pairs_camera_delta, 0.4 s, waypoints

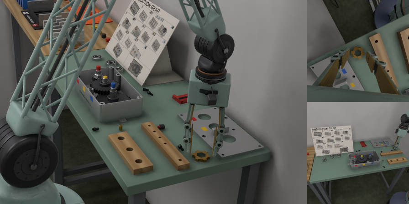R 152 138 1541, -5 89 46, -99 -11 10, 65. Base. Camera 869, 5 -89 -46

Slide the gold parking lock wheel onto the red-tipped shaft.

position x=-1 y=+13 z=+7 rotation rx=+0.1 ry=+0.0 rz=+0.0 | base forward=+0 left=+0 turn_left=+0.0
